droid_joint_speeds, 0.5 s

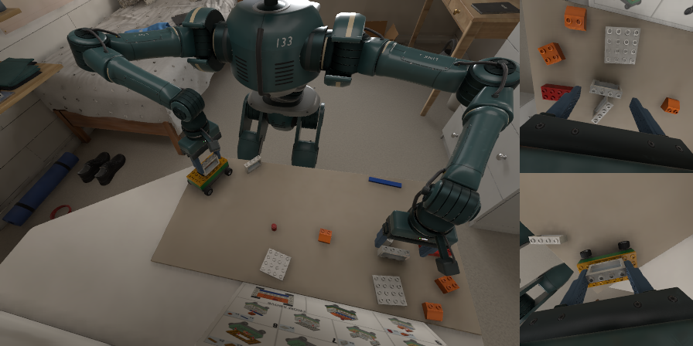R joints 108 35 -110 121 -82 75 11, 362 -110 111, 1 -1 -100, 95 -32 1, 63. L joints 100 70 -110 90 -86 80 23, 458 438 77, 0 0 -100, 7 -100 0, 88. Torso joints 307. Base. Camera 744 225 653, -56 -25 -79, -32 95 -7

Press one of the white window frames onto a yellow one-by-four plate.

[-0.03, -0.01, -0.02, -0.01, -0.04, -0.02, 0.01, 0.52, 0.00, 0.00, 0.00, 0.00, 0.00, 0.00, 0.00, 0.20, 0.000, 0.000, 0.000, 0.000]
